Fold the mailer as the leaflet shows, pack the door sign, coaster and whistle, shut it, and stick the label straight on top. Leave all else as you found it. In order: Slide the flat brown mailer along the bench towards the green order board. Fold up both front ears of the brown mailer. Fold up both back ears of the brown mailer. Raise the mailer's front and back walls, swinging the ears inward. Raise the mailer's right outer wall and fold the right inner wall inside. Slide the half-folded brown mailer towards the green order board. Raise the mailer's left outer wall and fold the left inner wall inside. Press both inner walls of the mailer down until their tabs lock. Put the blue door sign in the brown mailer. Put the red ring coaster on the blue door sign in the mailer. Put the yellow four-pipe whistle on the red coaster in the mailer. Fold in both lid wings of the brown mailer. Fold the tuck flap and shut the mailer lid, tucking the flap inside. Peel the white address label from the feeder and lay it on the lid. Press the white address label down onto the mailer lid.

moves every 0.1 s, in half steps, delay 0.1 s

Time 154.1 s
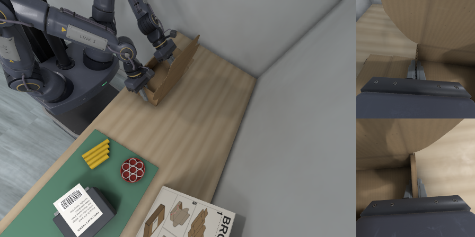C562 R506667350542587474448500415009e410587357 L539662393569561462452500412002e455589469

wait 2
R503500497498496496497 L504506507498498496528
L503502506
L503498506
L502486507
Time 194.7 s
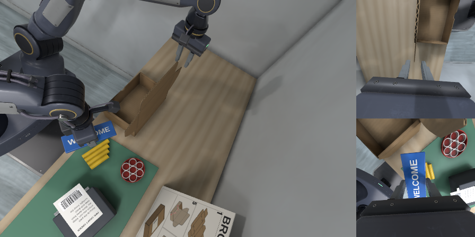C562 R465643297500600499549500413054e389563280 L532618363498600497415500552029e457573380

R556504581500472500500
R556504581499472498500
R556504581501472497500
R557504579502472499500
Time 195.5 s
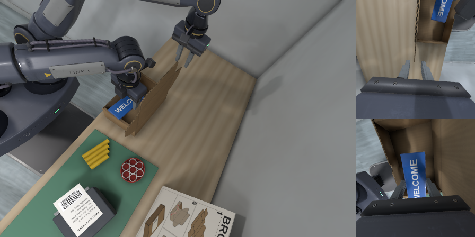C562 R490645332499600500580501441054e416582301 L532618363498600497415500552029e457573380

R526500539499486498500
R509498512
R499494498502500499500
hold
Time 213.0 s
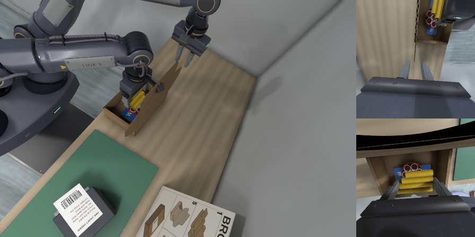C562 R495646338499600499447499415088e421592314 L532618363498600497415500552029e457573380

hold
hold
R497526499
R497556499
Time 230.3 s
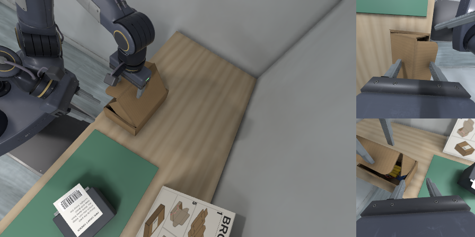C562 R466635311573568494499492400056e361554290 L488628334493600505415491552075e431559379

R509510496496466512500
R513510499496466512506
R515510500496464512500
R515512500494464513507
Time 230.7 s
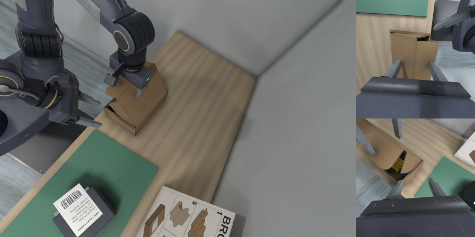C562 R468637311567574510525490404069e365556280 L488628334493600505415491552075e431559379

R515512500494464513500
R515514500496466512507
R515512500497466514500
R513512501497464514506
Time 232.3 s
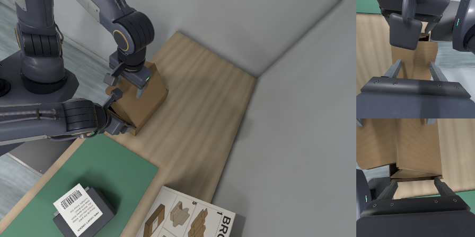C562 R481652314524589539585500448099e399574261 L488628334493600505415492552075e431558379

L495516504489500483500
L494518507487500479500
L494522507487500479500
L498530505488500481500
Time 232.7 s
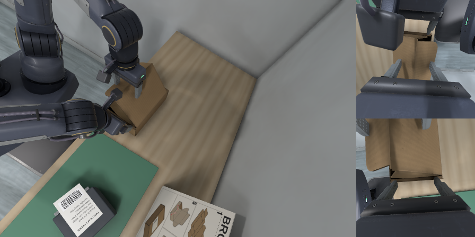C562 R481652314524589539585500448099e399574261 L487631335504600498415505552075e427558385

L501538502489500483500
L507538497495500493500
L515532494501500502500
L518524491505500507500
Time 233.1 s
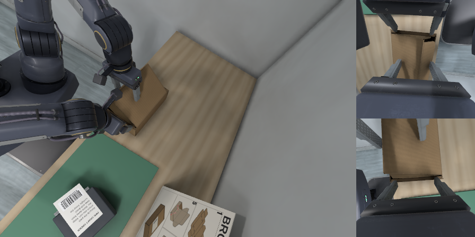C562 R481652314524589539585500448099e399574261 L487639335512599492416514552075e425557390

L516520492505500507500
L507522497498500494500
L497522503487500479500
L487520510482500471500
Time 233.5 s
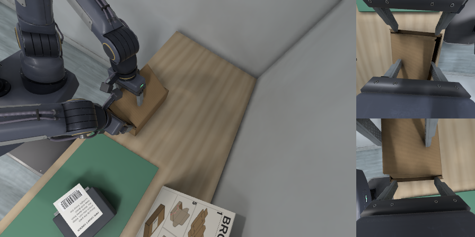C562 R481652314524589539586500448099e399574261 L490644334512599492416515552075e428558385

L481518512482500471500
L484512508489500483500
hold
hold
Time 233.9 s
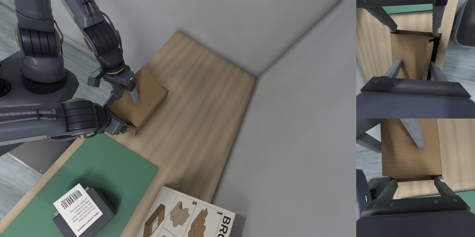C562 R481652314524589539586500448099e399574261 L487647335530594481420535549076e422558397

hold
L490506506510500515506
L483508511517500528500
L483510511521500532500
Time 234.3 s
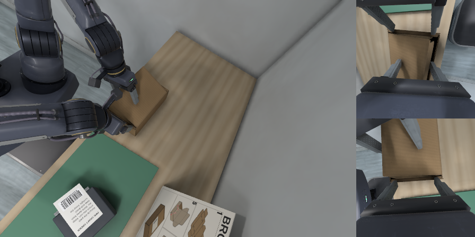C562 R481652314524589539586500448099e399574261 L486647336521597487418525551076e423557394

L486512508522500534500
L491512504520500533500
L494512502518500529500
L496512501513500523500
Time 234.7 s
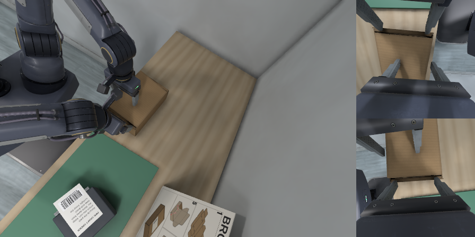C562 R481652314524589539586500448099e399574261 L484649337501600499415502553082e429558385

L498510501508500514500
L498506501505500507500
hold
hold
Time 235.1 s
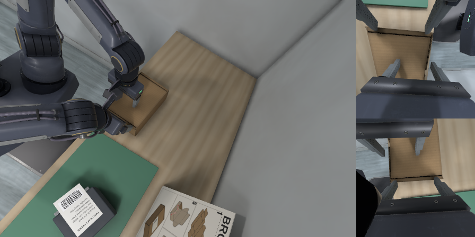C562 R481652314524589539586500448099e399574261 L484651337493600504415492553082e433559379

R489482487506506504497 L501474502
R482456475514512507493 L507450506499500503489
R482448475521516509500 L521450515494500502500
R484460481523518510490 L536466526492500501477
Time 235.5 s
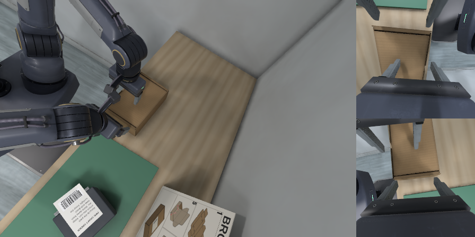C562 R479646311524587544582506443092e396573259 L486644338493600503415492553082e432559381

R486468480526520511500 L547480533490500502500
R483474474528520511495 L550488534488500503466e517506495
R481480469528520511500 L552490533488500503500
R477484464526520511495 L551490531490500502483
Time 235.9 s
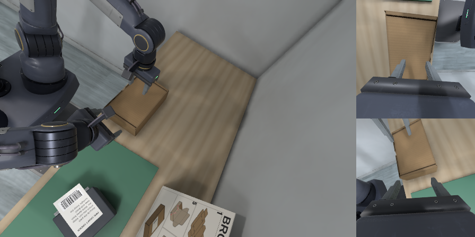C562 R476640306525578557572525435082e389573253 L496640345491599495415495553048e434560382

R473488459526520511500 L550490534489500500500
R470492452526520511496 L550490534487500501489
R470494445528520510500 L550490534488500503500
R470494445525518509495 L547490531490500502500
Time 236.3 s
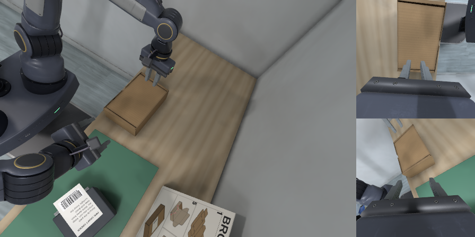C562 R470637296528568568558544432073e381573246 L508638352489598486416498554025e440562382

R469496443525518509500 L529494519494498500500
R470494445525520509495
R467496444528520511500 L498498501
R469496443528518511495
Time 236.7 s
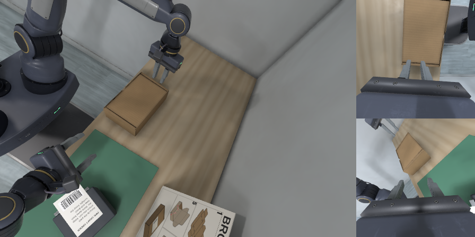C562 R464636283534556575544561434063e372575240 L513637355489598482415500553025e445565382

R469496443526520511500 L498500501
R470494445526520511495
R472494445526518511500
R471496443526518511496
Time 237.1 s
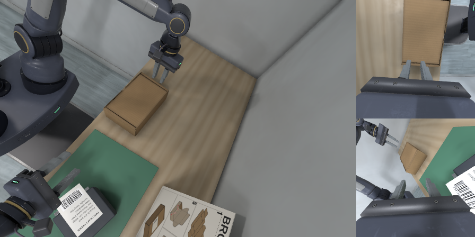C562 R457635271542543580530577443053e364576236 L513637355489598482415500553025e445565382

R470496441526520511500
R472494445525520509495
R471496443527520509500
R472500446528520511495
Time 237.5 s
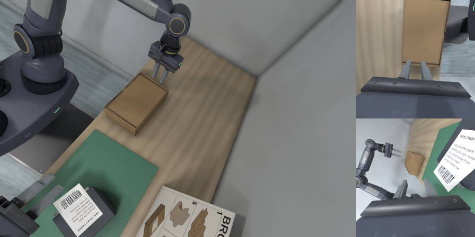C562 R451634258551531580515588456044e358577234 L513637355489598482415500553025e445565382

R476508449526520511500
R479516457526520511495
R484530465526518511500
R488540475525518509496
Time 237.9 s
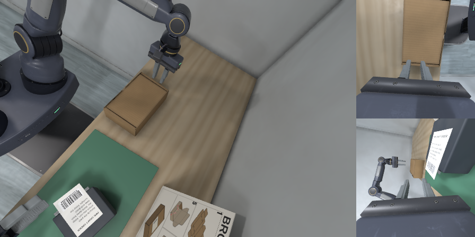C562 R446637247561520577502596474034e354580231 L513637355489598482415500553025e445565382

R492548480525520509500
R494548485523518508500
R497532493513510506500
hold
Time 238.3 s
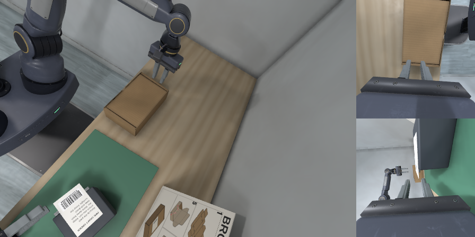C562 R445647243570511571493599492030e353587226 L513637355489598482415500553025e445565382

hold
R498498501500500500500
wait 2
R499498503
L501500504
hold
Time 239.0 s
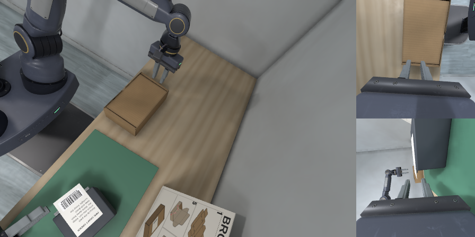C562 R445648243570510571493599493030e353587225 L513637355489598482415500553025e445565382

hold
hold
R514502514
R531504524 L498498501
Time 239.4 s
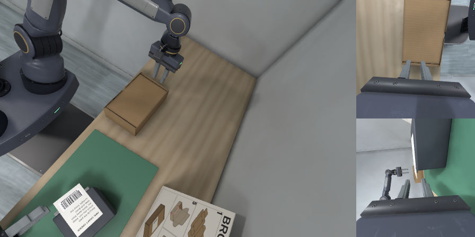C562 R445648243570511571493599492030e353587225 L513637356489598482415500553025e445565382

R537504528
R534502527
R529502523
R523502519
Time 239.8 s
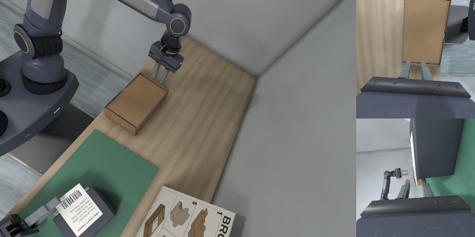C562 R453649249570510571493599493030e357589224 L514637355489598482415500553025e445565382

R513500512
hold
hold
R497498499500500500470
hold
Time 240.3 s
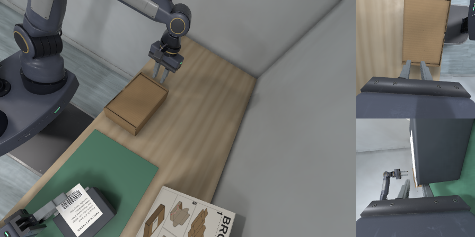C562 R456649251570510571493599493030e359590223 L513637355489598482415500553025e445565382

hold
hold
hold
hold
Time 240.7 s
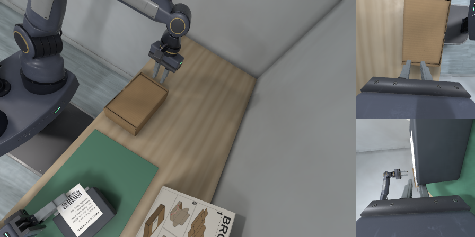C562 R456649250570510571493599493009e359590223 L513637355489598482415500553025e445565382

hold
hold
R500480500
R502460499
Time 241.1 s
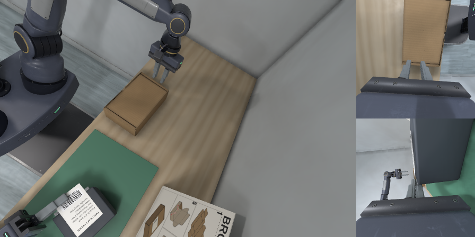C562 R456649250570509571493600493001e359590223 L513637355489598482415500553025e445565382

R505444496
R506434498
R506424521
R507424549498498501500
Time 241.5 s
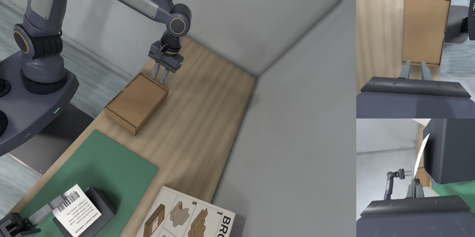C562 R457638250570510571493599493000e357584228 L513637355489598482415500553025e445565382

R513444577498494501500
R523472592500492500500
R528492597500492500500
R529500600498492501500
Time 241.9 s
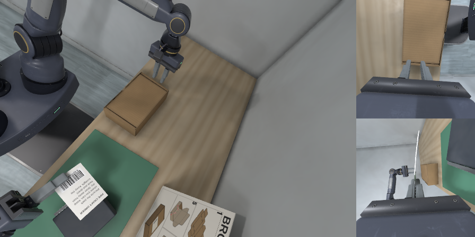C562 R460626265567511573492599492000e357576235 L513637356489598482415500553025e445565382

R529504600498492501500
R529504600500492500500
R529504600500492500500
R530502598498492501500
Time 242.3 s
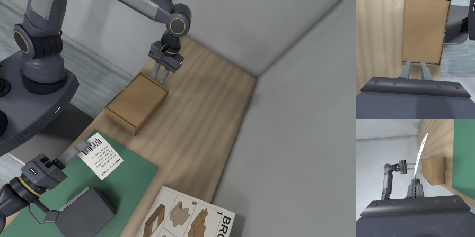C562 R468627289562512578493599491000e368578235 L514637355489598482415500553025e445565382

R529502596498492501500
R528504599500492500500 L496498500500500500487
R528512599500494500500 L489496487
R529518594498494501500 L481494473500500500475
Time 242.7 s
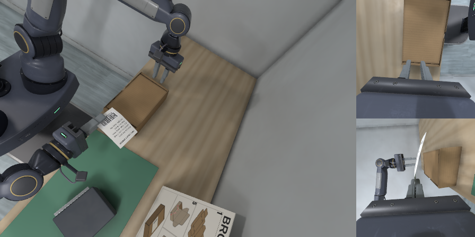C562 R475628311557513581493599490000e382583235 L513637355489598483415500553025e444564382

R529526594498492501500 L479492468500498500500
R528532592500492500500 L479492469
R525534585500494500500 L486496482
R522534573498494501500
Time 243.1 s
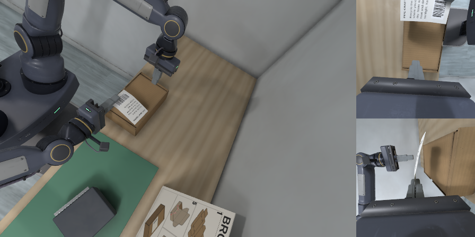C562 R481634329552514584493599489000e395590237 L510636349489598482415500552000e442563382

R512520542
R503504512
hold
R497498499
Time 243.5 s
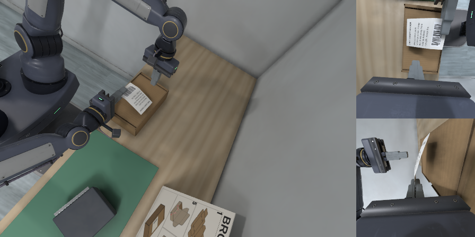C562 R484639339550515585492599488000e405595240 L509636349489598482415500552000e442563382

R497502499
R497516499
R497528499499502498500 L493500494
R497530499 L479508468
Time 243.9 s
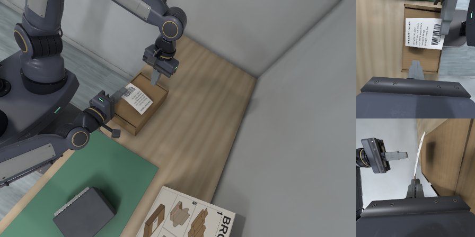C562 R484640339550515585492599488000e405597240 L509636349489598482415500552000e442563382

R497526499 L461516440
R497518499 L456524432
R498512501 L457532435
R498506501 L472546455
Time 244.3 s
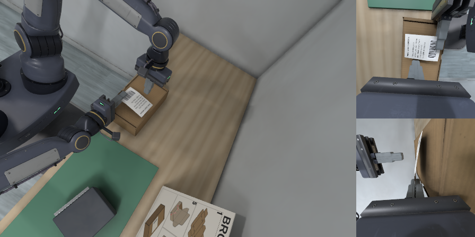C562 R484646339551514585493599487000e407603237 L503640338489598482415500552000e440562380

L486556482e509504479
L494544496
R499498503502500499516 L497524499
R499494503 L500512500
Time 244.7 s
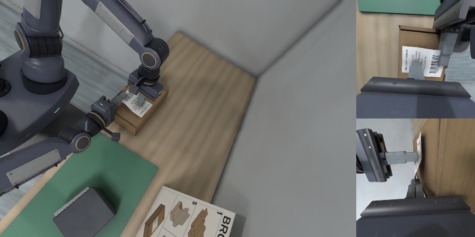C562 R484647339551515585493599487000e408604237 L499650332489598482415500552000e441563376

R499490503
L500510500
R498492501
R499498498500500500500
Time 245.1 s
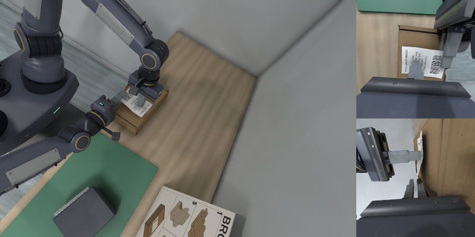C562 R484646339551514585493599488015e407603237 L499651332489598483415499552000e442563376

hold
hold
hold
R490496485
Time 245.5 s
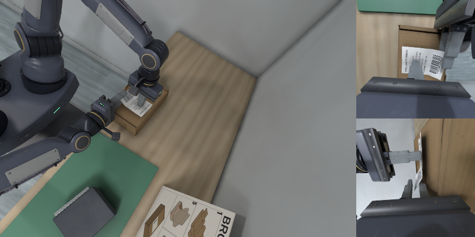C562 R484646339551514585493599488016e407603237 L499651332489598482415500552000e441563376

R478492466
R467490449
R464488441500500500504 L498502501500502500530
R470476452498500501500 L496492501
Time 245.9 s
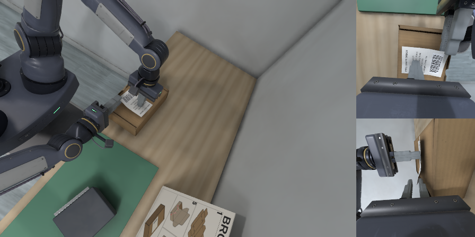C562 R478644329551514585493599488016e398597233 L499651332489598482415500552000e441563376

R477464468496500501508 L494478502500500500540
R482458477494500502500 L490474506499500498540
R482458477495500504504 L485478510499500498540
R485458478495498504500 L483488511500500500539
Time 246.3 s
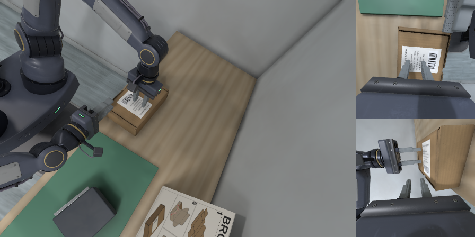C562 R474636322551518584491598485028e388585236 L497647333489598482415500553043e439561378

R485458478494498502505 L482496509
R486456482494500502500 L486504508
R487454484493500505506 L490508506
R490452487491500506500 L493512505
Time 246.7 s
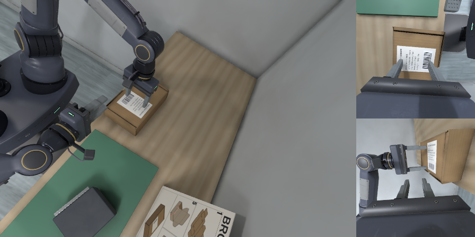C562 R472628318550522584489598481039e381578240 L494647334489598482415500553068e437561380

R494452490491500504505 L499516503
R493450492493500503500 L498518501
R494452491493500505506 L498516501
R493452492491500506500 L498510501
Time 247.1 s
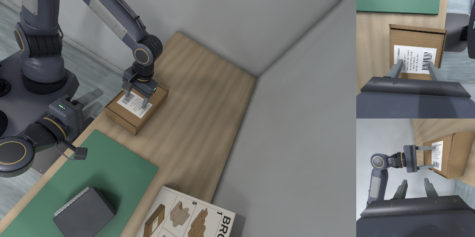C562 R470617316549529582485596475050e373569247 L494651335489598482415500553068e438561380

R495456493491500506500
R497474497
R499490498498500501500 L498506501
hold
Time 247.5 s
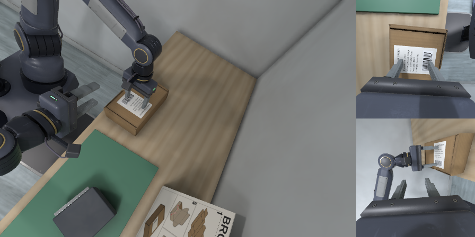C562 R469610315548534581482594471050e368565252 L494651335490598482415501553068e438561380

hold
hold
hold
L498470507
L501436519
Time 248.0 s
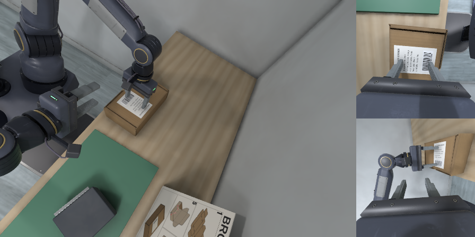C562 R470610314548534581482594471050e368565252 L494649335489598482415500553068e437561381

L506432543
L509444565
L511458575
L510462580
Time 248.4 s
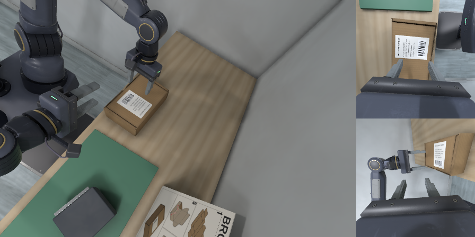C562 R470610315548534581482594470050e368565252 L496636347489598482415500553068e433559388

L512464584
L513466581
L513464581
L510466580
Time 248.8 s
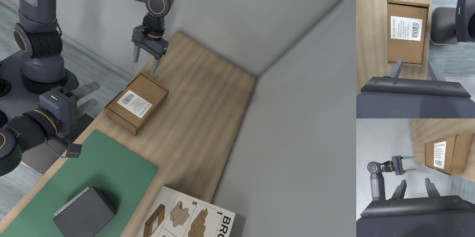C562 R470610315548534581482594470050e368565252 L499629364489598482415500553068e431559393

L510466580
L511466575
L506478547
L501494514
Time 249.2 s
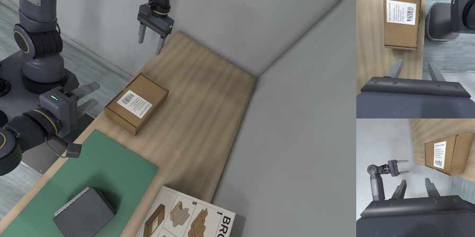C562 R470610315548534581482594470050e368565252 L502622380489598482415500552068e430560396

hold
hold
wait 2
L497498497
hold
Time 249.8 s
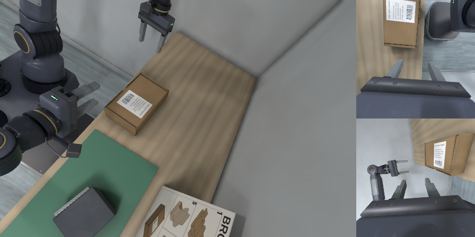C562 R470610315548534581482594470050e368565252 L502622381489598482415500553068e430560396

hold
hold
hold
hold
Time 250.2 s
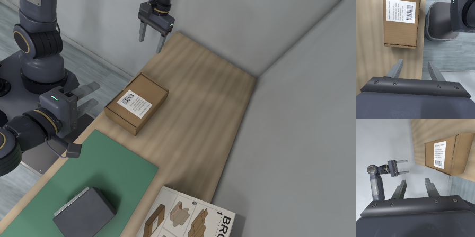C562 R470610315548534581482594470050e368565252 L502622380489598483415500553068e430560396

hold
hold
hold
hold
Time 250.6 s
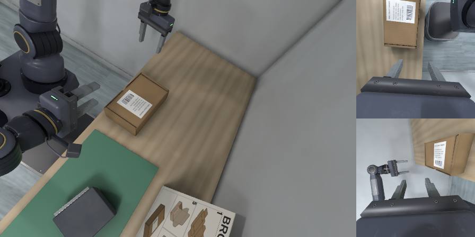C562 R470610315548534581482594470050e368565252 L502622380489598483415500553068e430560396

done
